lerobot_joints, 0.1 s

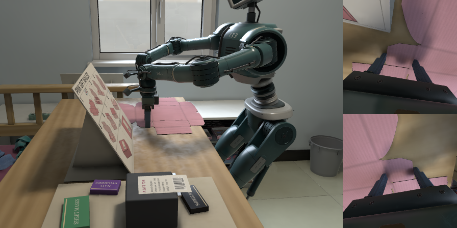R joints 80 37 -92 92 83 -80 56, 488 -156 14, 0 4 -100, 1 -100 -4, 72. L joints 80 35 -93 93 83 -79 58, 485 137 15, 1 -6 -100, -1 -100 6, 71. Torso joints 336. Base. Camera 543 1409 458, -12 -94 -31, -99 12 2
{"right_j1.pos": 79.6, "right_j2.pos": 37.2, "right_j3.pos": -91.6, "right_j4.pos": 92.5, "right_j5.pos": 82.5, "right_j6.pos": -80.4, "right_j7.pos": 55.5, "right_grip.pos": 65, "left_j1.pos": 80.4, "left_j2.pos": 35.3, "left_j3.pos": -92.7, "left_j4.pos": 92.9, "left_j5.pos": 82.9, "left_j6.pos": -79.1, "left_j7.pos": 57.8, "left_grip.pos": 65, "t1.pos": 336.0, "forward.pos": 0.0, "left.pos": 0.0, "turn_left.pos": 0.0}

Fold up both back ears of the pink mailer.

{"right_j1.pos": 79.4, "right_j2.pos": 37.3, "right_j3.pos": -91.0, "right_j4.pos": 92.9, "right_j5.pos": 83.5, "right_j6.pos": -80.0, "right_j7.pos": 55.6, "right_grip.pos": 64, "left_j1.pos": 80.4, "left_j2.pos": 35.4, "left_j3.pos": -92.3, "left_j4.pos": 93.3, "left_j5.pos": 83.7, "left_j6.pos": -78.9, "left_j7.pos": 57.9, "left_grip.pos": 64, "t1.pos": 335.9, "forward.pos": -0.1, "left.pos": 0.1, "turn_left.pos": 0.0}
